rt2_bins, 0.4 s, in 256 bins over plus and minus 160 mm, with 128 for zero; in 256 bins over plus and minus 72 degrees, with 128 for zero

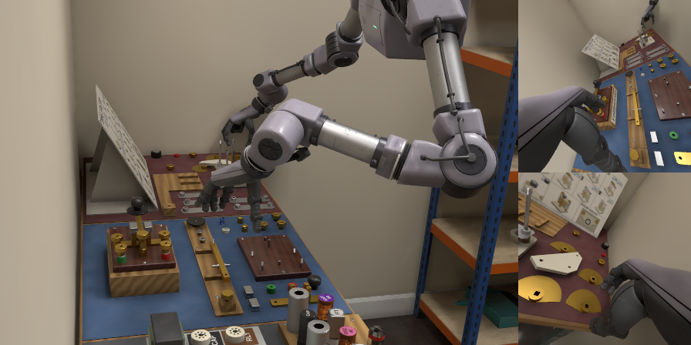R 349 -682 54, 5 0 -100, 99 -11 5, 50, tips 15 14 124, 23 79 125, 5 79 125, -11 40 66, -27 38 59. L 369 289 210, 3 -4 -100, -64 77 -5, 96, tips 15 12 123, 26 -105 124, 5 -106 125, -16 -106 122, -40 -102 103. Base. Camera 399 1439 721, -6 -94 -34, -100 4 5

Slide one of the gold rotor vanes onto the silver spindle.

0 129 139 98 128 128 128 180 128 138 128 127 118 128 128 119 128 128 128 128 128 128 128 128 128 128 128 128 128 0 128 128 128 128 128 128 128 128 128 128 128 128 128 128 128 128 128 128
